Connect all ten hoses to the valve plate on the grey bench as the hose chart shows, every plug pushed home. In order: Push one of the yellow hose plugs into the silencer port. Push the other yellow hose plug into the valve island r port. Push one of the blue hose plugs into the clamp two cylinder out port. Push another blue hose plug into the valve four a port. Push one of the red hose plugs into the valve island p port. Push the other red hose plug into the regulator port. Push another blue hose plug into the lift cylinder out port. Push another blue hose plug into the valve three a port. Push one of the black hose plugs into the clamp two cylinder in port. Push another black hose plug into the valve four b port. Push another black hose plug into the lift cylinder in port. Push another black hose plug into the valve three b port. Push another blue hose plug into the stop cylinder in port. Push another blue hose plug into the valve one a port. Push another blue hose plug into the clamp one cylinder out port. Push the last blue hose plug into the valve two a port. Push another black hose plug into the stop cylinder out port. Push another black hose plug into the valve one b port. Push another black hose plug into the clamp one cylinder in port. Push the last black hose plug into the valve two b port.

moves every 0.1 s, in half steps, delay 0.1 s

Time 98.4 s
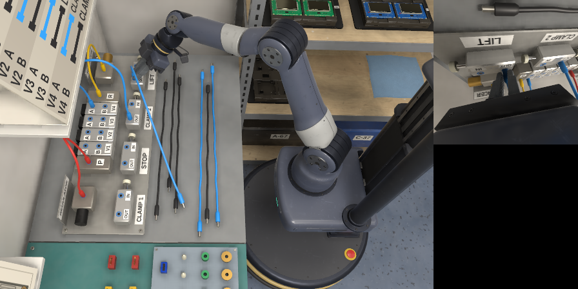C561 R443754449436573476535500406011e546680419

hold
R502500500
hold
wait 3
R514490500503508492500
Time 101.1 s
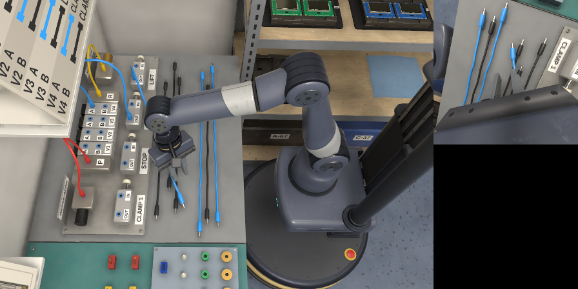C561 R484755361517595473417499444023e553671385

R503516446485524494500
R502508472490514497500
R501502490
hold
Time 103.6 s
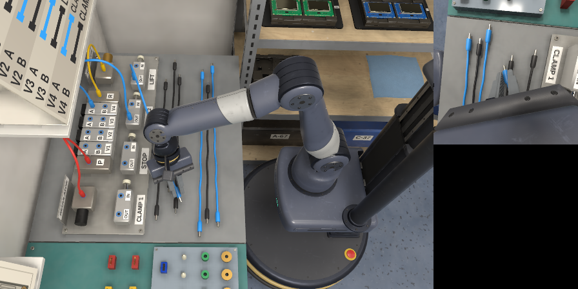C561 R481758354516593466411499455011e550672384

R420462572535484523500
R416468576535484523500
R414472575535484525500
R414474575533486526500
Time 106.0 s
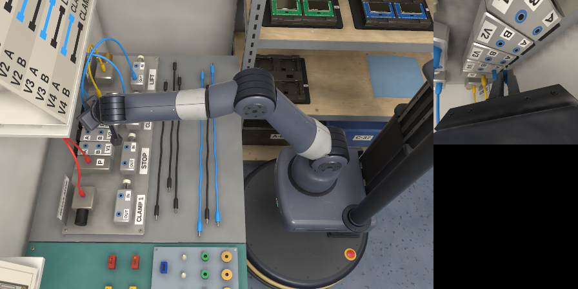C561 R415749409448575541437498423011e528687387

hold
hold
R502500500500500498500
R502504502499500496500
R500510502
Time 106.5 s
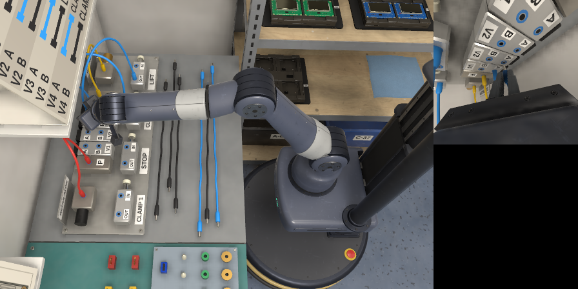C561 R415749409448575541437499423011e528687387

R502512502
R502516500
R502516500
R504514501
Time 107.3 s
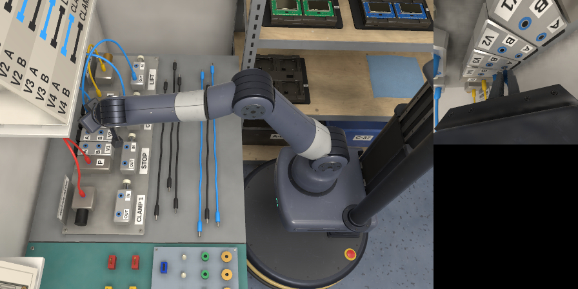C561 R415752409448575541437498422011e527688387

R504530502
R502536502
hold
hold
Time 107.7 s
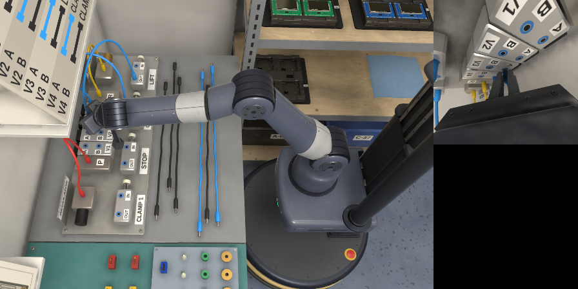C561 R415754409447574542437498422011e527688387

R504514501
R504502501
R506496501
R506492501
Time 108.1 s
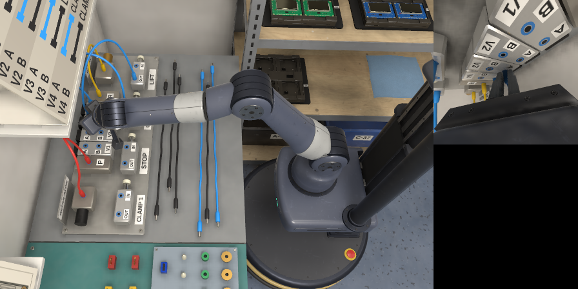C561 R414755409448575541437499422011e527688387

R506490501
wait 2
R504492501500500500512
hold
R504494501
hold
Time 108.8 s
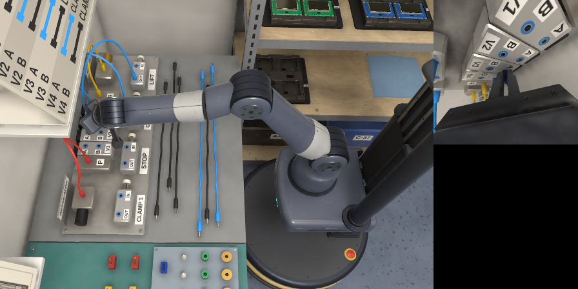C561 R414755409449576540437499422011e527688387

hold
hold
R502498500
hold
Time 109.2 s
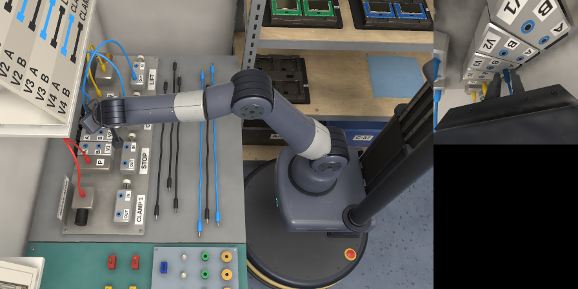C561 R415754409449576540437499422023e527688387

hold
R514486488495500495500
R530474474489498489500
R552466458484498480500
R573468449481498473500
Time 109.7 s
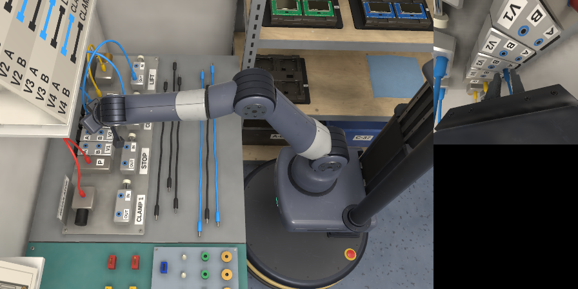C561 R418751406452579537437498422023e529686387

R592472447480492471500
R600486459480484471500
R599498481481474473500
R595506502485464474500
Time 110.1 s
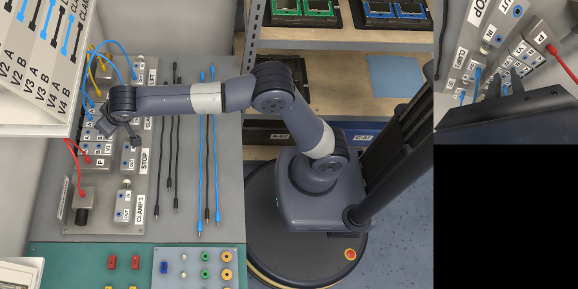C561 R436746395467592522443499418023e539679386

R582510521489456476500
R566512533493452479500
R555512541495452479500
R547512542497452479500
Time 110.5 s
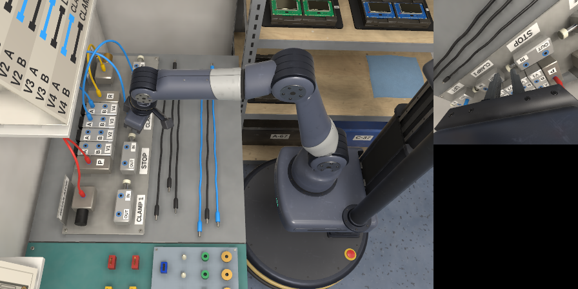C561 R454748399480598506471500404023e548673391

R540514546498450482500
R536514547500452482500
R532512549503452480500
R526510548505452480500
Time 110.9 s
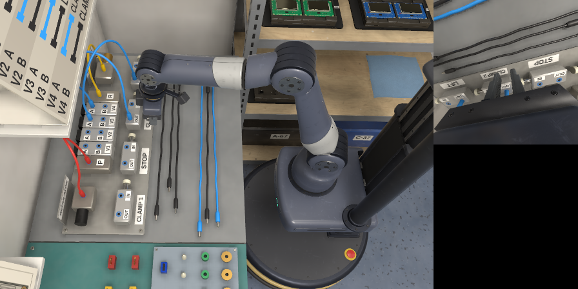C561 R463751408493600500508500400023e548673396

R524512546507452481500
R522512547509452479500
R518510545511452479500
R514508544513454479500
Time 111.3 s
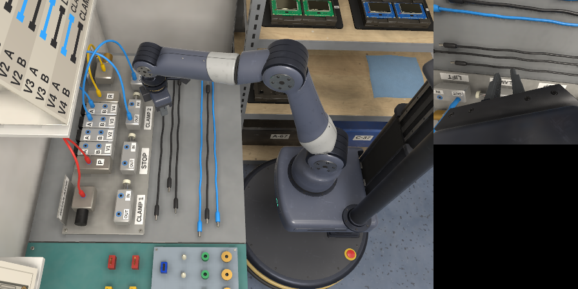C561 R468754419508600504544501410023e544676399

R510508546516454482500
R508508543518456482500
R506506543520456482500
R505508543522456485500
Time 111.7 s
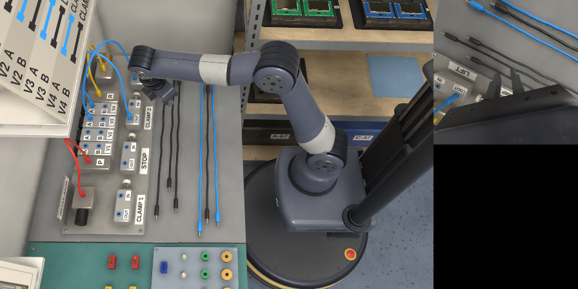C561 R471756429518596520573501431023e540678400

R501508540524456485500
R499506542526456485500
R497506542528456489500
R495506540529458492500
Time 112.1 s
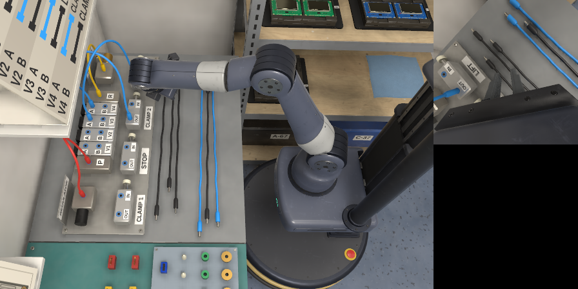C561 R471758438518588544592501460023e539679398

R491504539531458494500
R487504539531460496500
R490504533527468497500
R491504523518478498500
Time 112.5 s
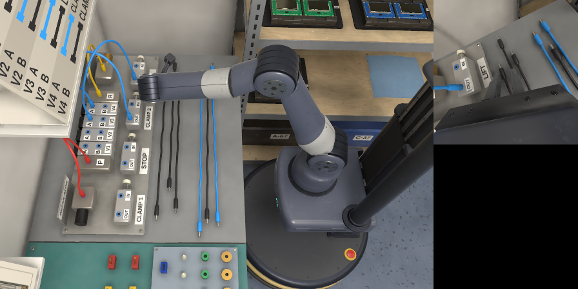C561 R468759447505575566600501491023e540678397

R496500512510488501500
hold
hold
R500500500500500500500
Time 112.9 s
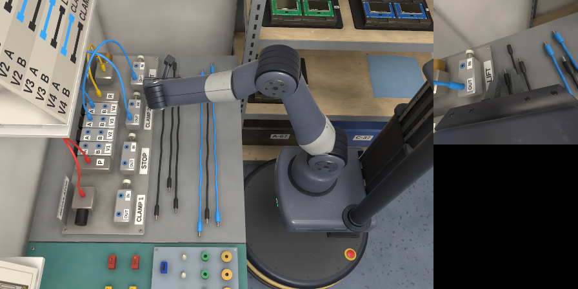C561 R467760450498568573600501502023e541677396

hold
R502498500
hold
hold
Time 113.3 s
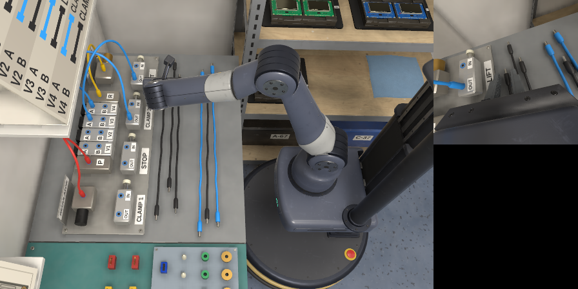C561 R467760450498568573600501502023e541678396

R500510500
R498522502
R498526502
R500524500
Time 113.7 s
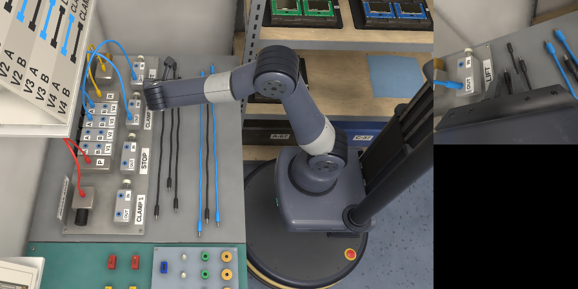C561 R467762450498568573600501502023e540678396

R502518500
R502510500
hold
hold
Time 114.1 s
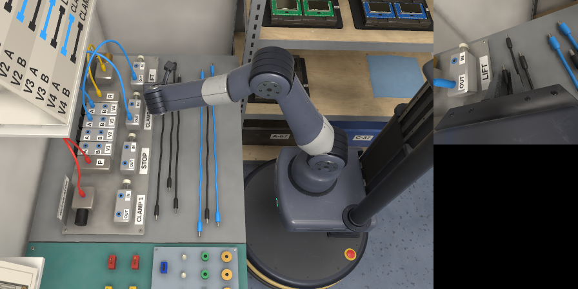C561 R467766450498568573600501502023e538680397

R500498500500500500477
hold
hold
hold
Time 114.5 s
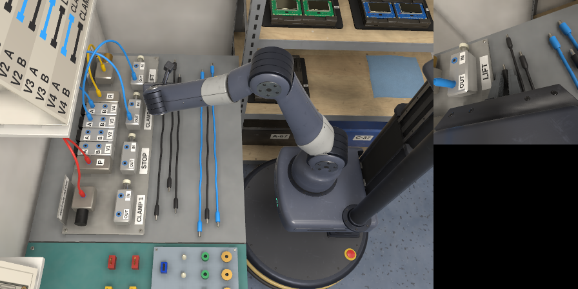C561 R466766450498568573600501502012e538680397

hold
hold
R502490498492508501500
R502482496482516500500
R499474492471522502500
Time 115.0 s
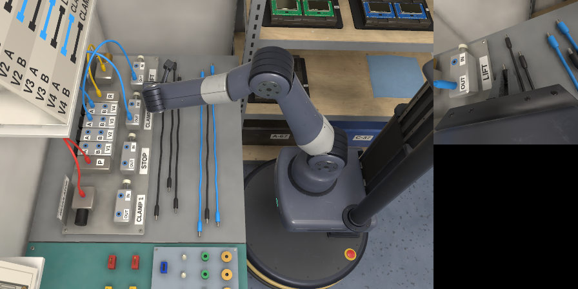C561 R467765450501571570600501498011e538680397

R496472487465526504500
R492472485465528506500
R490472485465528508500
R488474482464528509500
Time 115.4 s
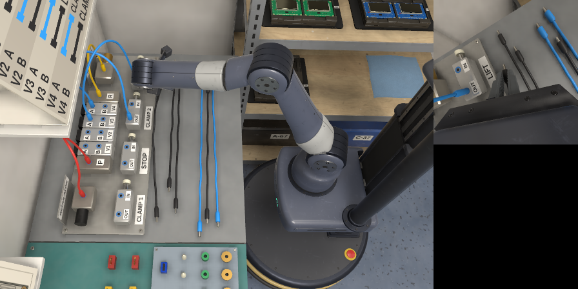C561 R465759447510587549597501478011e538680400

R484474482464528511500
R481474479466528512500
R479474477466530514500
R479476475467528518500
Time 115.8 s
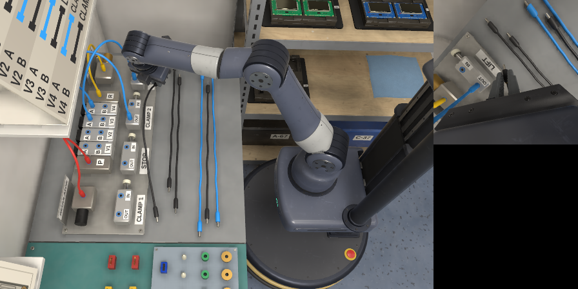C561 R461754442510597522590501457011e536683405

R477476475467528520500
R477478475469528520500
R477480473469528522500
R477480473471528524500
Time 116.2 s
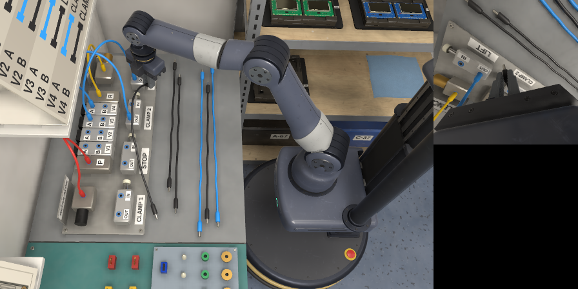C561 R455749437497600497579501438011e536683409

R477484475472528527500
R479488477474528527500
R479492477476528529500
R481496477478528529500
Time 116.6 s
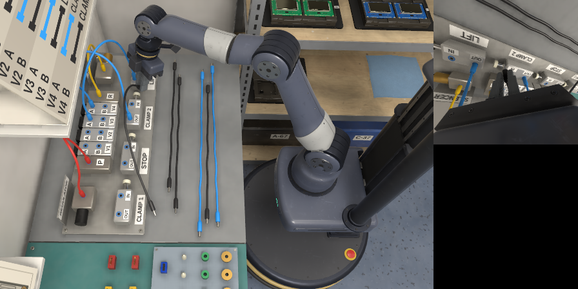C561 R449746431471593479561501421011e543679409

R482500480478528531500
R483506478479528534500
R482510480482526532500
R486510484486522526500
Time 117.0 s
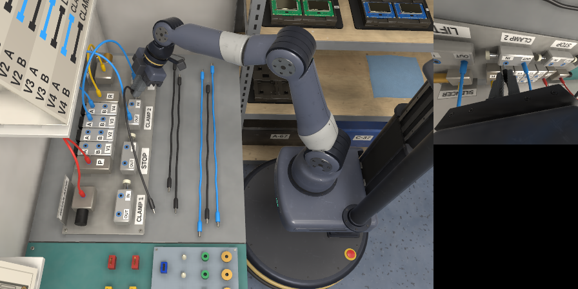C561 R446747426448581474545500411011e549675408

R491510491491518521500
R497506496496510512500
hold
hold
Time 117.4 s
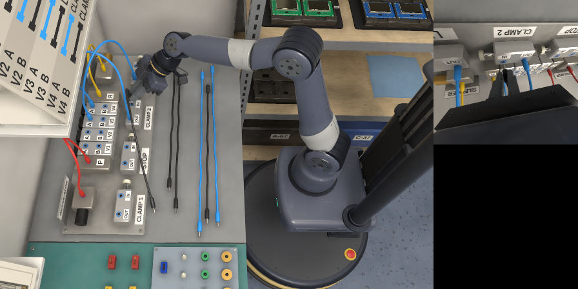C561 R444748425435573476535500406011e552673406

hold
hold
hold
hold
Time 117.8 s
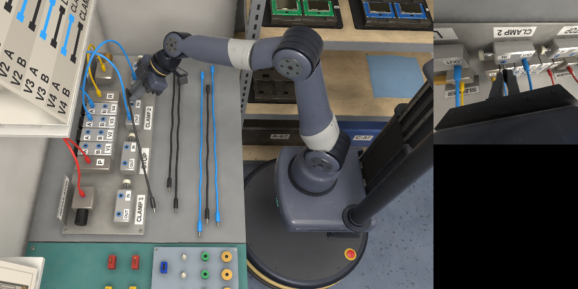C561 R444748425436573476535500406011e552673406

R500500498498500500500
R500504498
R500508500
R500510500
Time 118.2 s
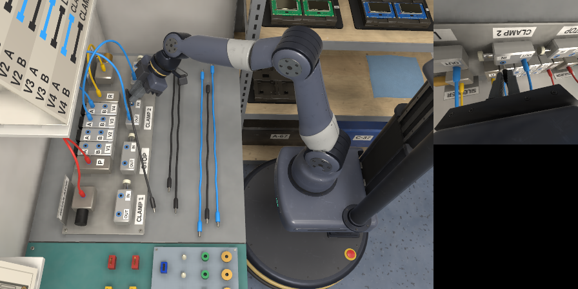C561 R444749425436573476535500406011e552673406

R502514500
R502518500
R502516500
R500510500500500500500
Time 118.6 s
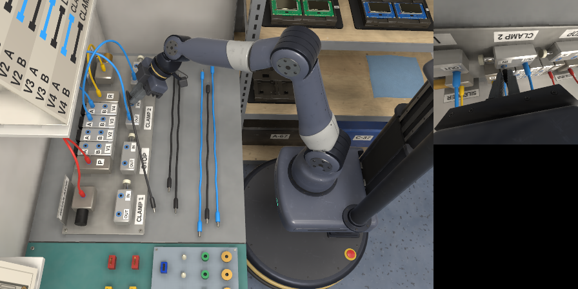C561 R444752425435572476535500406011e551674407

hold
hold
R500514500
R500524500
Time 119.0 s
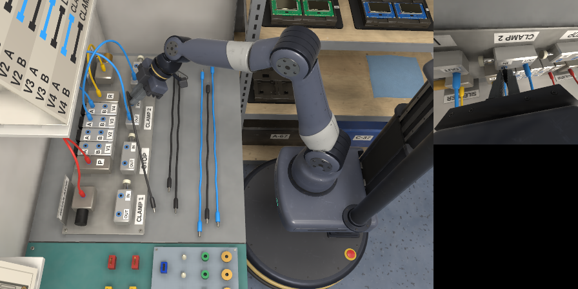C561 R444752425435572476535500406011e551674407

R500532500
R500536500
R500528500
R500526500
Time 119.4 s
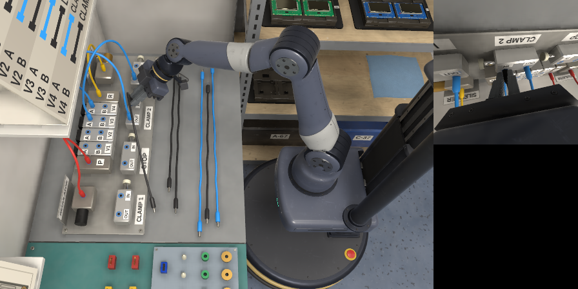C561 R444754425433570475535500406011e550674407

R500516498
R500506498
R500498498
R500494500
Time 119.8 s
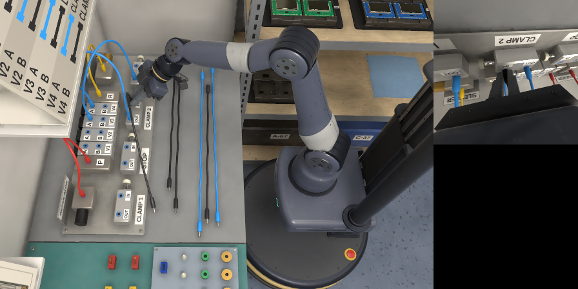C561 R443754425435572476535500406011e551674407

hold
R502494500
hold
hold
R502494500500500500512
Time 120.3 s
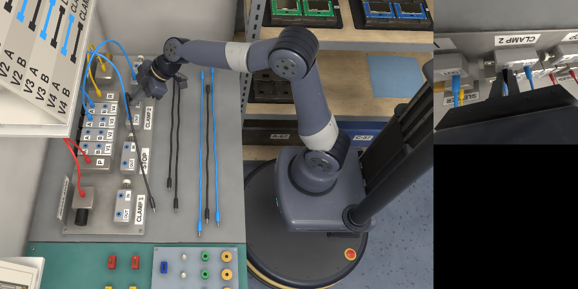C561 R443754425436573476535500406011e550674407

R502496500
hold
hold
hold
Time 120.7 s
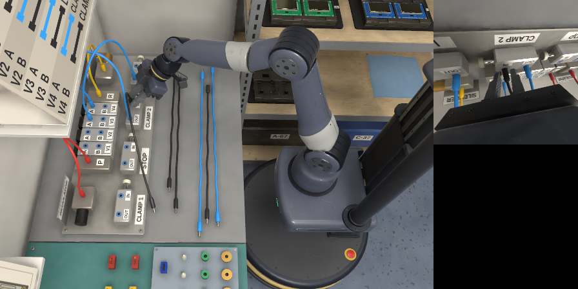C561 R443753425436573476535500406023e550674407

hold
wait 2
R514490500501510494500
R527480495504522486500
R536476470507530479500
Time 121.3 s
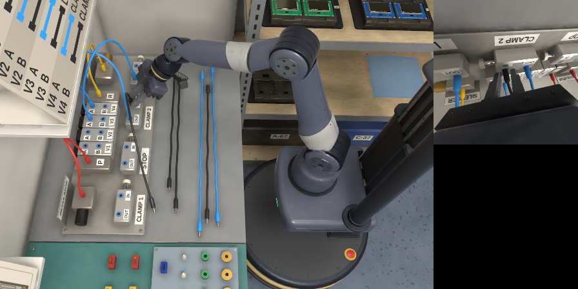C561 R444753425436574478532499405023e552673406

R539480445506538472500
R541484421504542470500
R540490408502544470500
R541496404500542472500
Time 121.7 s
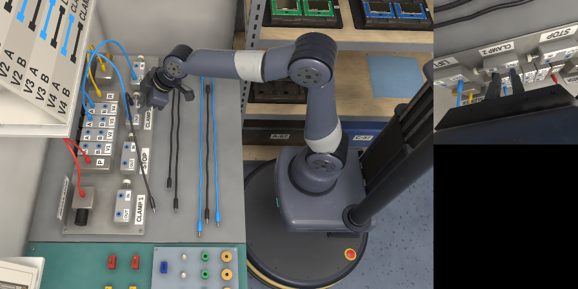C561 R453749413448585496506499400023e560668396

R541498402497542473500
R543498401495544473500
R541500400491544475500
R539504398489546476500
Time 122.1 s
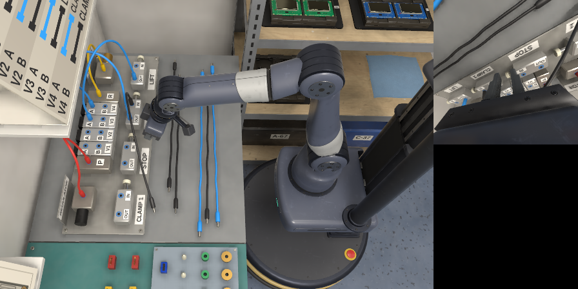C561 R461748391468594508473500404023e561668388

R533506399487548476500
R525510404487550478500
R518514410484550482500
R509518414484550484500
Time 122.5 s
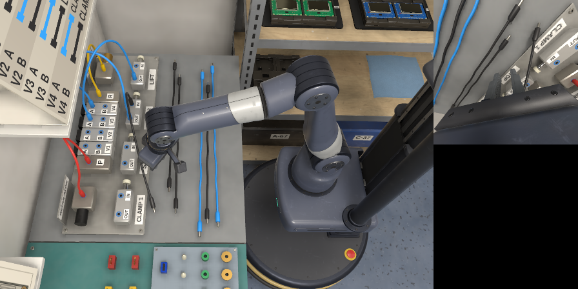C561 R468750369488599508441499419023e556670381

R501522417484550486500
R492526424483550488500
R485528431483550490500
R485526448485542494500
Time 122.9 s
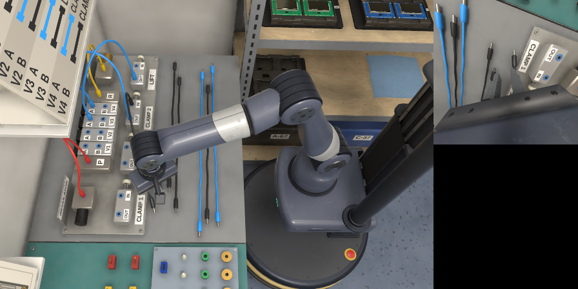C561 R469754351500600499415499447023e547675376

R488518466490528497500
R494508483494516499500
R499502496
hold
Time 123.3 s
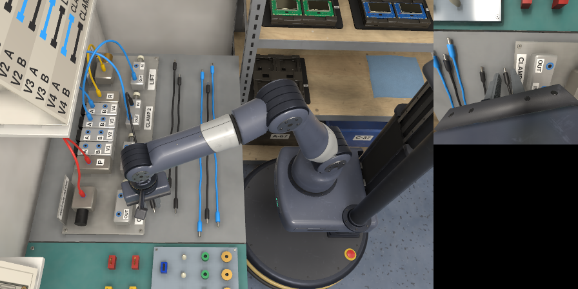C561 R466759342503600491405500469023e542678373

hold
hold
hold
R503506510
R504516519500502500500
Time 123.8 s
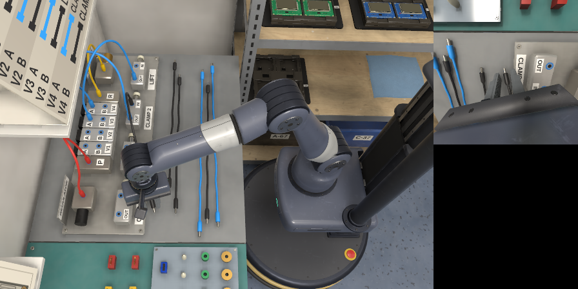C561 R466759342502600491405499469023e542678373

R499518520
R498518516
R499514510
R499506508
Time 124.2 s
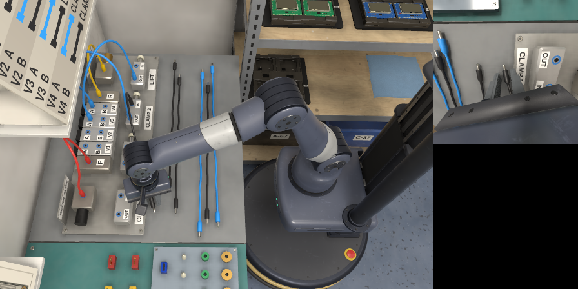C561 R465763346502600491405499470023e541678374

R499502504
hold
R502498502500500500477
R502498502
hold
